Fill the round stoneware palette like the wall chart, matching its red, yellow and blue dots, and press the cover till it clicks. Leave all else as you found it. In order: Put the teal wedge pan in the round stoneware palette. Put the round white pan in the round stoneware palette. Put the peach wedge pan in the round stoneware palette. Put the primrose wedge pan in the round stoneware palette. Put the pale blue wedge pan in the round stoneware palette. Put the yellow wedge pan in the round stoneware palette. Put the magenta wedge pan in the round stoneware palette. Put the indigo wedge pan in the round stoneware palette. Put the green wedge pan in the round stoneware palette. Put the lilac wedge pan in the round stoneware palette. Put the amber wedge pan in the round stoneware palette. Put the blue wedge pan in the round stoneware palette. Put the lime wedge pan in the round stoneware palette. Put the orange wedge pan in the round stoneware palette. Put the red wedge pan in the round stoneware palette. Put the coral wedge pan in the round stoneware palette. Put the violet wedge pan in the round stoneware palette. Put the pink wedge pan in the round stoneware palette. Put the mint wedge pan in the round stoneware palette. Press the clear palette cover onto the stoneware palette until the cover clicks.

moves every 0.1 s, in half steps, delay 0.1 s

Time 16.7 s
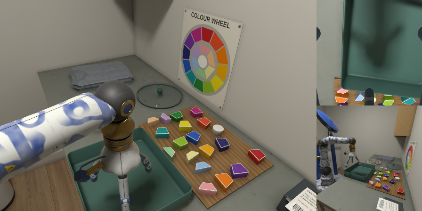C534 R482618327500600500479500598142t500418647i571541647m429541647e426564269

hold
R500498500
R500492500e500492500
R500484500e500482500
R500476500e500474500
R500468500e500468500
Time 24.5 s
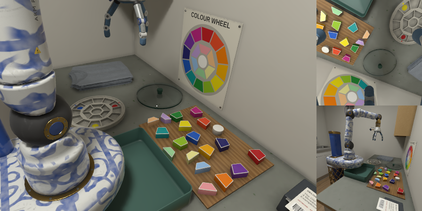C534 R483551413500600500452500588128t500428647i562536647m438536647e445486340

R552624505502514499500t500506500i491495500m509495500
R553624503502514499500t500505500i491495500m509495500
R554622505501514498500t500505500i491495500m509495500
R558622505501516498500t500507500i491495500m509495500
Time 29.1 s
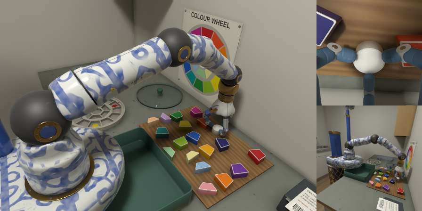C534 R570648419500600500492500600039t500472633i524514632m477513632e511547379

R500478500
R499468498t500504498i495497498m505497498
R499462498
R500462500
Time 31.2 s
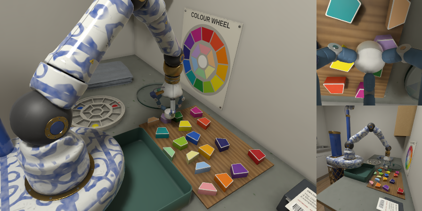C534 R515636433501600501491499600036t500474632i522513632m478513632e481515386

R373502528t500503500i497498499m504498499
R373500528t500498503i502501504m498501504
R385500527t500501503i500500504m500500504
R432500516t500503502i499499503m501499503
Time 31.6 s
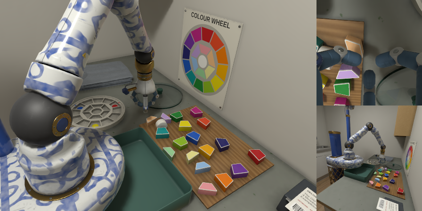C534 R488636439501600501491499600022t500479631i516509630m484509629e467511390

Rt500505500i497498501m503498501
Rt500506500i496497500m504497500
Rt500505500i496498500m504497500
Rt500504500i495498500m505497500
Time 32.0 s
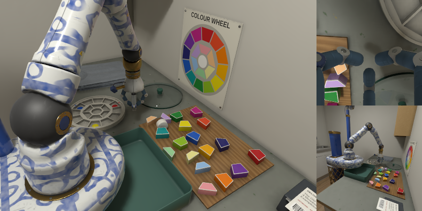C534 R479636441500600500491500600018t500483633i515508633m486508633e463511391

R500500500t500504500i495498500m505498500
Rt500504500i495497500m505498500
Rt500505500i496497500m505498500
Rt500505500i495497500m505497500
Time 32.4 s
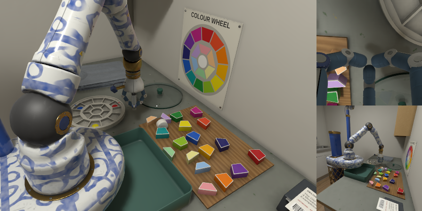C534 R479636441500600500491500600006t500488633i510506633m491505633e463511391

Rt500505500i495497500m504497500
R506494494t500494499i505503499m494503499
R518486484t500487501i511506499m489507499
R543484464500502500500t500483500i516509498m484509498
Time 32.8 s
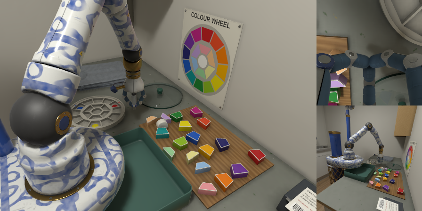C534 R480636441500600500491500600001t500491634i507504634m493504634e463511391

R571486439500504500500t500482501i517510500m483510500
R589498423500504500500t500487500
R597514419499504498500
R586528426
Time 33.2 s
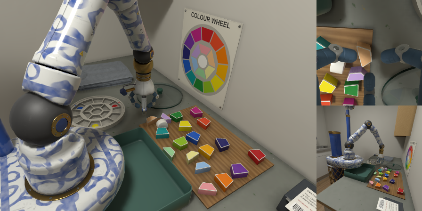C534 R493633430500600501493499600041t500471634i524514633m476514633e470507384

R569538439498502501500t500500499
R549538456498502501500
R532530474
R515518489
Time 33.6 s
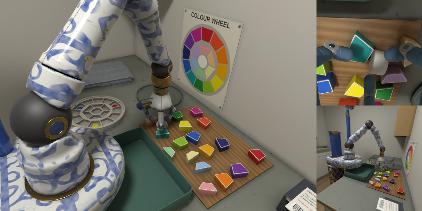C534 R508641416500600500495500600047t500468633i527516633m473516633e480510380

R505508496
hold
hold
hold
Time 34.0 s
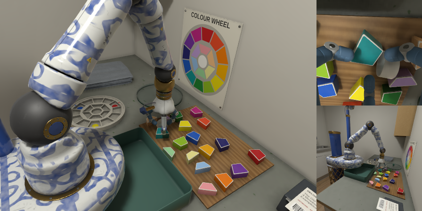C534 R510643415500600500495500600047t500468633i527516633m473516633e482512381

R499510496500508500500
R498518494502514499500
R499516496
R500510500500504500500
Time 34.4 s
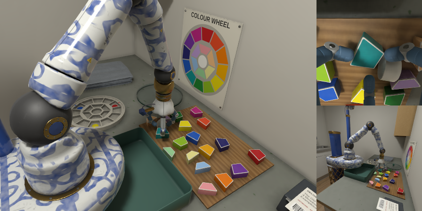C534 R509645414500600500500500600047t500468633i527516633m473516633e483513382

R500510500
R500510500t500502500i497499500m503498500
R500508500t500504500i496497500m504497500
R500504500i496497500m504497500
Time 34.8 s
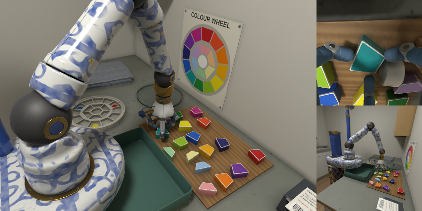C534 R509647414500600500502500600046t500469633i527516633m473516633e483514383

Rt500503500i496497500m505497500
Ri499500500m501500500
Rt500503498i496498498m504499498
Rt500505498i494497497m505497497
Rt500504498
Rt500505498i494497496m506497497
R500496500i493496496m507496496
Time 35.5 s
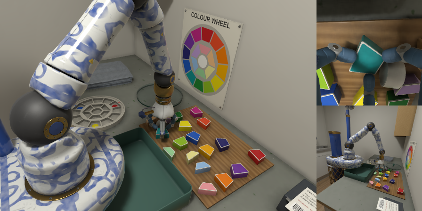C534 R509648414501600500502500600040t500472633i524514633m476514633e484514383

R500490500t500506498i492496496m508496496
R500478500t500506497m509496495
R500468500
R500454500
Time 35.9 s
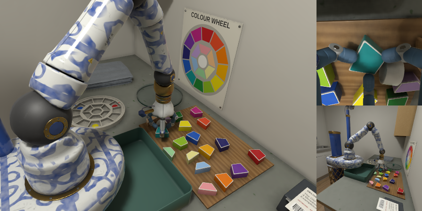C534 R509646414500600500502500600039t500473633i524513633m475513633e483513382

R500446500
R500452500
R500466500t500504498i491497496
R500484500
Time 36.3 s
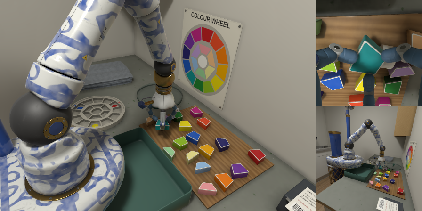C534 R509636414501600500502500600039t500474632i524513633m475514633e479507377

R500494500
hold
hold
R483490505500508500500
R460480514500516500500
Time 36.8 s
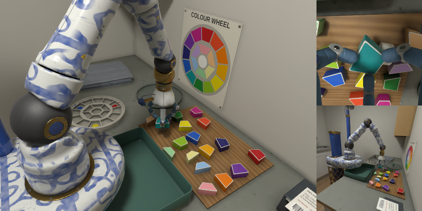C534 R509634414500600500502500600039t500474632i524513633m475513633e478506376

R420472526500532500500
R388470536502546499500
R371482543502552499500
R369498544501554502500i490498495m510497495
